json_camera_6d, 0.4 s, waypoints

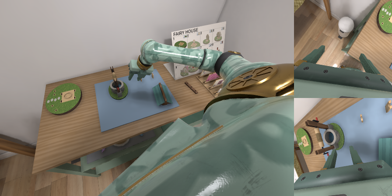R -68 -109 636, -42 37 83, 89 -1 45, 41. L -528 251 340, -30 26 92, 74 -55 40, 110. Base. Camera 592, 0 -59 -81
{"right": {"position": [-0.068, -0.109, 0.636], "rotation": [-0.175, -0.928, 0.330, 0.891, -0.007, 0.453], "gripper": 0.041}, "left": {"position": [-0.528, 0.251, 0.340], "rotation": [-0.607, -0.794, 0.026, 0.735, -0.549, 0.397], "gripper": 0.110}, "base": [0.000, 0.000, 0.000]}

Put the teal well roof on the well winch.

{"right": {"position": [0.084, -0.057, 0.629], "rotation": [-0.176, -0.962, 0.207, 0.978, -0.147, 0.147], "gripper": 0.039}, "left": {"position": [-0.528, 0.251, 0.340], "rotation": [-0.607, -0.794, 0.026, 0.735, -0.549, 0.398], "gripper": 0.110}, "base": [0.000, 0.000, 0.000]}
